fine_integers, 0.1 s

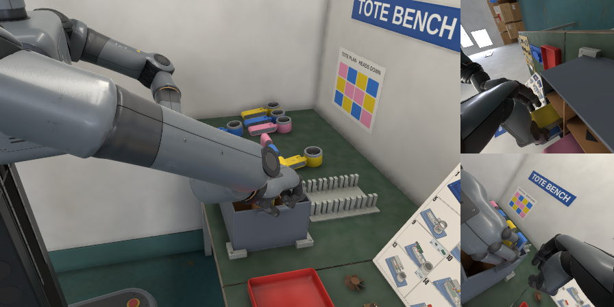R 489 -329 964, 33 11 -94, 89 29 35, 18, tips 17 29 123, 25 64 124, 6 64 124, -13 41 66. L 494 -229 944, 91 -9 -40, 13 99 8, 45, tips 17 -16 124, 26 -77 125, 6 -77 125, -13 -40 66. Base. Camera 205 -813 1403, 29 81 -50, 94 -34 -1
48861,-32949,96396,17051,23534,4247,1815,1660,2931,12322,2508,6416,12433,560,6377,12430,-1314,4054,6649,49429,-22868,94424,1826,19775,-84,4468,1734,-1614,12379,2631,-7745,12497,560,-7717,12478,-1309,-3976,6551,0,0,0

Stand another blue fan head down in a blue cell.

48860,-32946,96401,17050,23534,4246,1791,1665,2939,12323,2480,6423,12430,560,6354,12428,-1328,4076,6595,48901,-22807,96245,1906,19751,-54,4438,1725,-1653,12380,2677,-7772,12495,560,-7726,12474,-1320,-3977,6603,-5,0,-1
